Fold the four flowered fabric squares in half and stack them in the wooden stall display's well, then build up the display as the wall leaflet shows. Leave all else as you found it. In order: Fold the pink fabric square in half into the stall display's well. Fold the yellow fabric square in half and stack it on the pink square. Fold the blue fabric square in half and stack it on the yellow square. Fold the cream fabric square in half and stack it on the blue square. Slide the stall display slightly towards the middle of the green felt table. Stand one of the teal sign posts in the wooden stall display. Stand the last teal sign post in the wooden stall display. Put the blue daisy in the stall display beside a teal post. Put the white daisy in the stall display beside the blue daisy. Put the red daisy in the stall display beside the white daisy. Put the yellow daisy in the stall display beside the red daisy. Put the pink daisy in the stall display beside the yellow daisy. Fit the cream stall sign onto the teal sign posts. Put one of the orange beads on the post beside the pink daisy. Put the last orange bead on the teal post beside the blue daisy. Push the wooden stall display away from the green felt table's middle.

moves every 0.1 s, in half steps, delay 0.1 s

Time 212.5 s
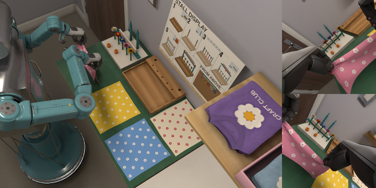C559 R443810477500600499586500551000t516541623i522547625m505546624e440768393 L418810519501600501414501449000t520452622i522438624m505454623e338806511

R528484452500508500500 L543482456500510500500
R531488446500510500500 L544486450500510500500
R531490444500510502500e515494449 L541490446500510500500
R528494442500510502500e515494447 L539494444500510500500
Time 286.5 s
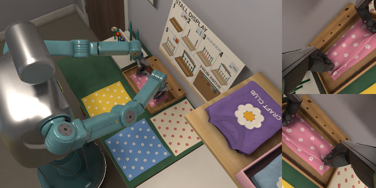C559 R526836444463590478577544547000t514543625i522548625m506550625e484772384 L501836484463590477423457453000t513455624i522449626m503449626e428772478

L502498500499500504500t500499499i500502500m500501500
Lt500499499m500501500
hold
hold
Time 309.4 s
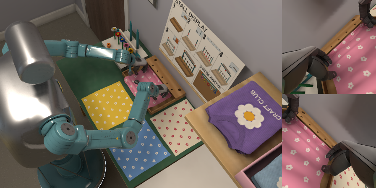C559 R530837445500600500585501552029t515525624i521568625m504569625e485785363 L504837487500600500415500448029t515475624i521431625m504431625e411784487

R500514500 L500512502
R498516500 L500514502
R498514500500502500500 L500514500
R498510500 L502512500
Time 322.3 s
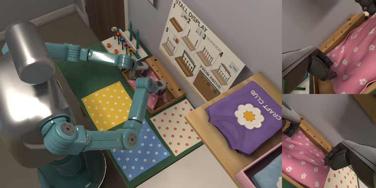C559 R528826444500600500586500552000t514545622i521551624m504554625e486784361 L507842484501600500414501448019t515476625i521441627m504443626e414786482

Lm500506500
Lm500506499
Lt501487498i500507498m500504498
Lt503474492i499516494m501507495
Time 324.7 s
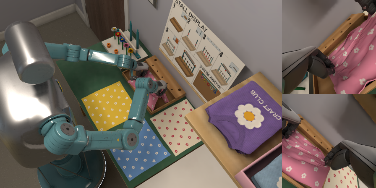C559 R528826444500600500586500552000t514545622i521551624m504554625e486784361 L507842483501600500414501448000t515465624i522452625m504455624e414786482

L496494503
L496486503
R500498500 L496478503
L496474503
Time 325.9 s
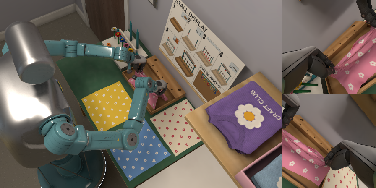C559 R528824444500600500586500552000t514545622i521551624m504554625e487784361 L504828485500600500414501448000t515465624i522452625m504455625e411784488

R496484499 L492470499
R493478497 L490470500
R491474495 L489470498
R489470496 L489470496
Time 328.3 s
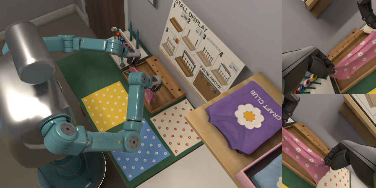C559 R520809440500600500586500552000t514545622i521551624m504554625e489782358 L495810482500600500414500448000t515465624i522452625m504455625e408781494

hold
hold
hold
hold
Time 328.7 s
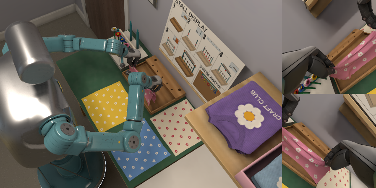C559 R520809440500600500586500552000t514545622i521551624m504554625e489782358 L495810482500600500414500448000t515465624i522452625m504455625e408781494

hold
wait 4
R495500497 L495498497
R491500495 L491496494
R486500492 L486496492
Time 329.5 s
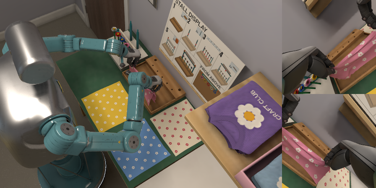C559 R520809440500600500586500552000t514545622i521551624m504554625e489782358 L495810481500600500414500448000t515465624i522452625m504455625e407781494

R484500489 L482496489
R479500485500500502500 L477496486498498502500
R475500484 L475498484
R471500483 L473500483
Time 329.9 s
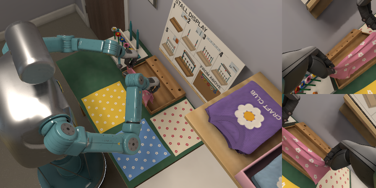C559 R517809438500600500586500552000t514545622i521551624m504554625e488784356 L491809479500600500415500448000t515465624i522452625m504455625e406782494

R471502483 L471502483
R470508481e496508478 L471506483
R470514481500500500500 L473512483
R477520486 L477522484
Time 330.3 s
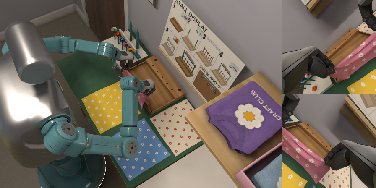C559 R510810434500600500586500552000t514545622i521551624m504554625e487786352 L485809475500600500415500447000t515465624i522452625m504455625e402785494

R484526491 L484526491
R491528495 L491530495
R498530498 L498528498
R509520506 L509520505
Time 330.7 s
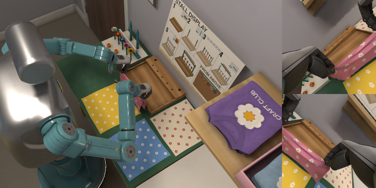C559 R507815432500600500586500552000t514545622i521551624m504554625e485788349 L482815473499600500415499447000t515465624i522452625m504455625e399787494

R521510513 L521510513
R530504519 L530504519
R534504520 L532504523
R534504520 L534504520
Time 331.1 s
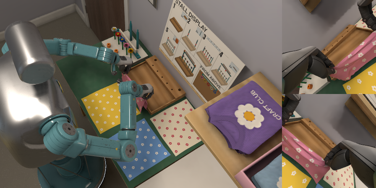C559 R510818434500600500586500552000t514545622i521551624m504554625e485788350 L485818475499600500415499448000t515465624i522452625m504455625e400787493

R532506519 L532506519
R529506517 L529508517
R527508517 L527508517e514488501
R529508517 L527508517
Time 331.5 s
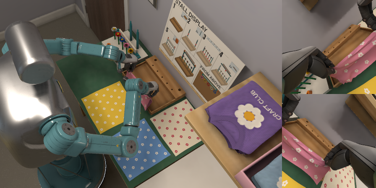C559 R516819438499600500586501552000t514545622i521551624m504554625e486786354 L491819479499600500415499447000t515465624i522452625m504455625e404786492

R529508517 L527508517
R527512517 L529510517
R527512517 L527512517
R529514515 L527514517
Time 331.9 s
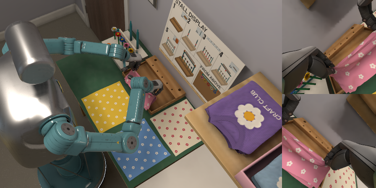C559 R523821442499600500586501552000t514545622i521551624m504554625e486785359 L498821483499600500415499447000t515465624i522452625m504455625e408783491

R527516515 L527514517
R525518514 L525516516
R523518514 L523520514
R521518513 L521520513
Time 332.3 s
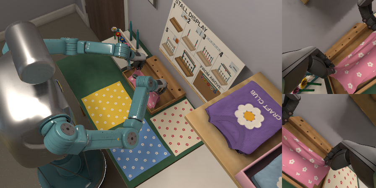C559 R529824445499600500586501552000t514545622i521551624m504554625e486783363 L504824486499600500415499448000t515465624i522452625m504455625e412782489

R518520511 L518520511
R516520509 L514520510
R514518508 L512518508
R511516506 L509516506
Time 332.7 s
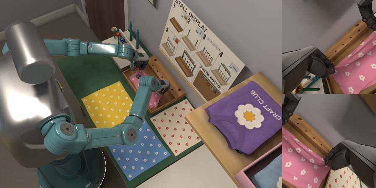C559 R532828448499600500586501552000t514545622i521551624m504554625e486782367 L507828489499600500415499448000t515465624i522452625m504455625e414781487

R509514505 L509514505
R505510503 L505512505
R504508501 L505508503
hold
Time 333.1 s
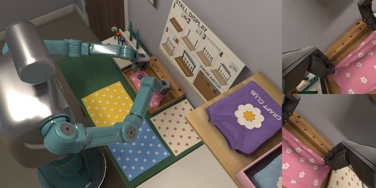C559 R535831449499600500586500552000t514545622i521551624m504554625e485782369 L509832490499600500415499448000t515465624i522452625m504455625e416781486

hold
hold
R502502502 L502502502
R505506503 L505506503
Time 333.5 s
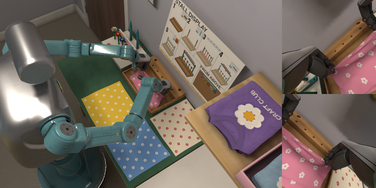C559 R535832449500600500586500552000t514545622i521551624m504554625e485782369 L510832490499600500415499448000t515465624i522452625m504455625e416781485

R509510505 L507510505500502498500
R511514504 L509514506
R511516506 L510516508
R511516506500500498500 L512516508502500500500
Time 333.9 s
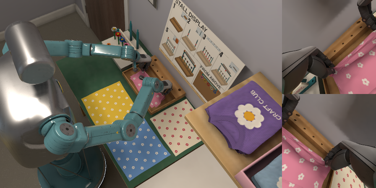C559 R537834450499600500586500552000t514545622i521551624m504554625e485781371 L511835491500600499414500448000t515465624i522452625m504455625e417781484

R511516506 L512518508
R511516504 L509518506
R509516505 L509514505
R507514503 L507512505
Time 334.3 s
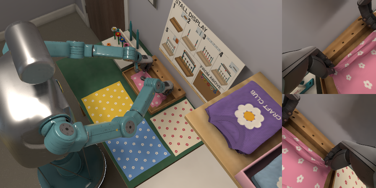C559 R539838451500600500586500552000t514545622i521551624m504554625e484780374 L514838493500600500414500448000t515465624i522452625m504455625e420780482

R505510503 L505510505
R504506501 L503508504
hold
Rt506528485
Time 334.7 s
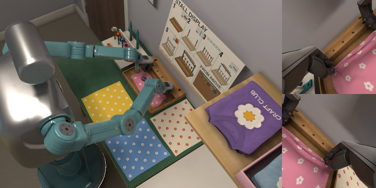C559 R540840452500600500586500552000t514545622i521551624m504553625e483779376 L515840493500600500414500448000t515465624i522452625m504455625e421779480

hold
R502502500
hold
Rt505524487i498483491m501491495 L500500500t504468485i497520489m501508495
R500502498t503508496i499496497m500500498 L498500498t502483494i498505497m501496499
R499504496t502488501i500511500m500510500 Lt500502499i500487500m500484501
R497504496500498502500t501481502i501515501 L496502499t500509501i500482501m499481501
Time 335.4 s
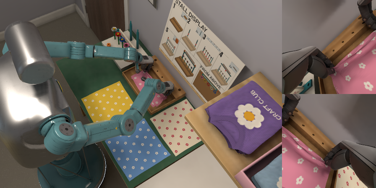C559 R540840452501600500586499552000t514545622i522551624m504554625e483779376 L514840493500600500414500448000t515464624i521451625m506453625e421779480

R499502494t502479502i499516501m500513501 L495500497t500513501i500481500m498481500
R499502496t500488501i499509501m500516502 L498500498498500500500t500510501i500489500
R500500498t500496501i499503501m500515503 L500498500t500503500i500497500m498486501
R500498500i500499501m500514503 L500498502m499488502
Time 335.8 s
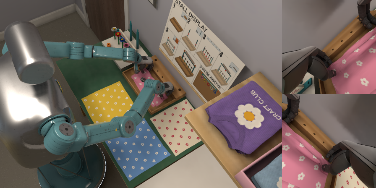C559 R539840451500600500585500552024t515526624i521568625m504561623e484780374 L513840492500600500414500448024t515474624i521432625m504437623e420780481

Rt500501500i500499500m500512502 L500496502
R500496502t500501500m500509502 L502496502i500501500m500493502
L502496502
Rm499507502 Lm500495502
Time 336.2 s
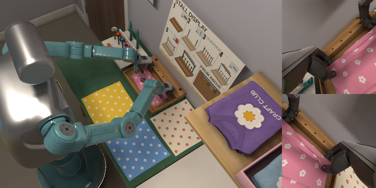C559 R538839450500600500585500552027t515526624i521568625m504569625e484781374 L513839492500600500414500448028t515474624i521432626m503430624e419781482

Lm500496502
Rm499505501 Lm500497501
Lm500498501
R504498501m500504501 Lm500499501
R504492501m500504501 L504494501m501499501
R502484502m500503501 L504486499m501500500
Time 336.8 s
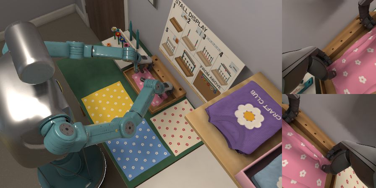C559 R538839451500600500585500552028t515526624i521568625m504570625e484781374 L513839492500600500415500448028t515474624i521433626m504430626e419780482

R502476502500502500500 L504478499
R498472500m500498500e513490492 L500474498m500502499
R493464497m500496499 L495466497502500500500m500503499
R489458494m500495499 L489460494
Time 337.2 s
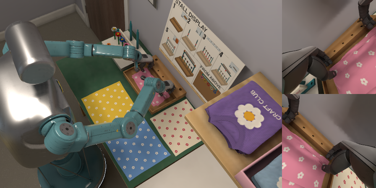C559 R539835451500600500586500552029t515526624i521568625m504572626e485780373 L513835492500600500414500448028t515474624i521433626m505430626e419780483

R484458491 L482458489500500500500e484498525
R478460488 L477460486
R475466484 L475466486
R475472484 L475472484
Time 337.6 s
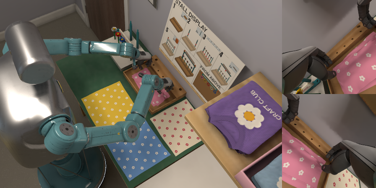C559 R535826449500600500586500551027t515526624i521568625m504567625e487780368 L510826490501600500414501448026t515474624i521433626m505432625e416780488

R475478484 L475476484
R475482486 L475482486
R477486486 L478488488
R482490489 L482490489
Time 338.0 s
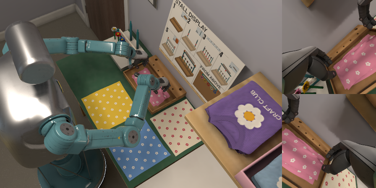C559 R530821446500600500586500552027t515526624i521568625m504567625e488782363 L505821487501600500414501448026t515474624i521433626m505432625e412781490

R486492490 L486492490
R489496494 L491496494
R493498497 L493498497
hold
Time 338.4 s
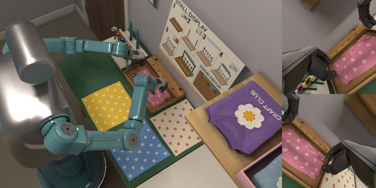C559 R527819444500600500586500552027t515526624i521568625m504567625e488783360 L502819485501600500414501448026t515474624i521433626m505432625e410782491

hold
hold
R491500497t500494500i500505500m500506500 L493502497t500506500i500494500m500494500
R482502493t500493500i500507500m500508500 L485502495t500507500i500493500m500493500
R471504487 L472504493
